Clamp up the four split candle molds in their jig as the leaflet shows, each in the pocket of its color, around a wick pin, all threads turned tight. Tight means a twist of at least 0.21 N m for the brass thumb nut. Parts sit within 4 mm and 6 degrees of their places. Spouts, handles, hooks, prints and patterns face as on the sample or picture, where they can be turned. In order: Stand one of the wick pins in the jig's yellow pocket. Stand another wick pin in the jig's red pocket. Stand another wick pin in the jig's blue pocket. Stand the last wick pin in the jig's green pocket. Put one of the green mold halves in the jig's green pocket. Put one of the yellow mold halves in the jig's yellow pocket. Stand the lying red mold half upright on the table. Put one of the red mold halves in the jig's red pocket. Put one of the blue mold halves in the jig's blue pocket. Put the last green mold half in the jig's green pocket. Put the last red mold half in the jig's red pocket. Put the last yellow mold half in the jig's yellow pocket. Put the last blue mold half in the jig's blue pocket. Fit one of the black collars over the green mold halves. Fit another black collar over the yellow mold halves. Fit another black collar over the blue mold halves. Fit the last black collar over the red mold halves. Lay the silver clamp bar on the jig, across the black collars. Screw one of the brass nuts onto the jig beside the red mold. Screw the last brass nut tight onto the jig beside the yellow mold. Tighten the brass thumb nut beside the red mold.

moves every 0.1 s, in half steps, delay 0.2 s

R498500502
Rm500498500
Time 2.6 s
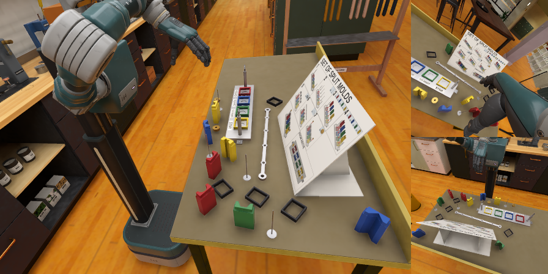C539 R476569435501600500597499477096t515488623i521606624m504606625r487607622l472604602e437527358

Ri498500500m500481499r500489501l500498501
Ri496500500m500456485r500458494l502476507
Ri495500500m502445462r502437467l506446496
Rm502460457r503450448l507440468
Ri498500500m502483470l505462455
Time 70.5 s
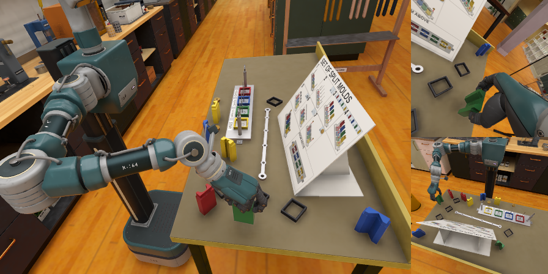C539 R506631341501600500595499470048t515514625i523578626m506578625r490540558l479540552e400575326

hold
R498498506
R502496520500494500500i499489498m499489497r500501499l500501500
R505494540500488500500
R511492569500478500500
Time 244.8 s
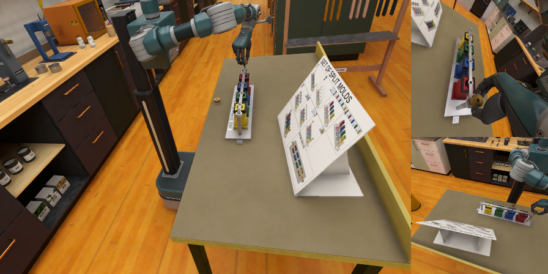C539 R531617537501600500440501420025t515527624i523567625m507568624r490543556l478541551e506555490

R498508500
Re502514496
R498502500
hold
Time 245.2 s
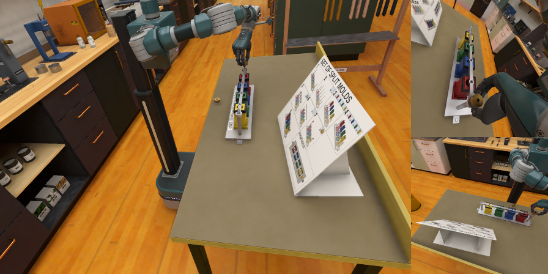C539 R531619537501600500440501420025t515527624i523567625m507568624r490543556l478541551e506556490

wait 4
R498500500
hold
Rt500512497i500493498
hold
hold
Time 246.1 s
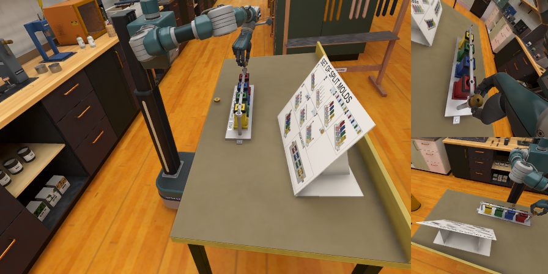C539 R531619537501600500440501420025t515527624i524567625m507568624r490543556l478541551e506557490

R496502500
R496508500
R498510500
R498510500
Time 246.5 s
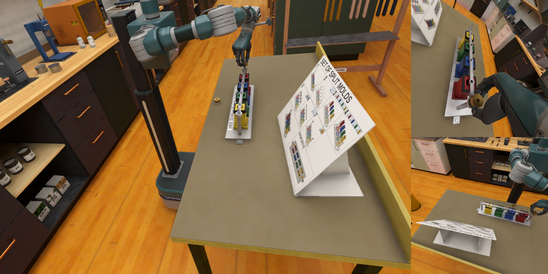C539 R531620537501600500440501420025t514527624i524567625m507568624r490543556l478541551e506557490

R498508500500506500500
R498508500500514500500
R498504500500532500500t503513497i499494499m499494499
R498502500500552500500
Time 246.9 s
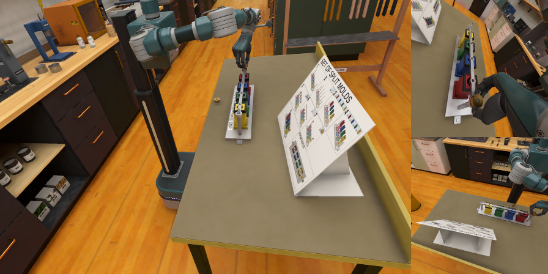C539 R531622537501600500437501423025t514527624i524566625m507568624r490543556l478541551e506559490

R498502500500580500500e498514480
R498502500500604500500
R498502498500618500500e492514446
R498502498500622500500
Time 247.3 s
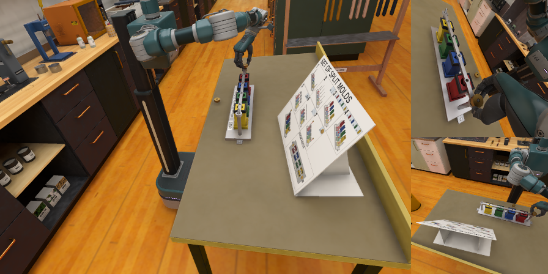C539 R531622537502600499407501462025t514527624i524566625m506567625r490543556l478541551e506561486

R496502498500622500500
R496502500502622500500
R496502500502622500500e458500399
R496502500500622500500t505513497m500495498
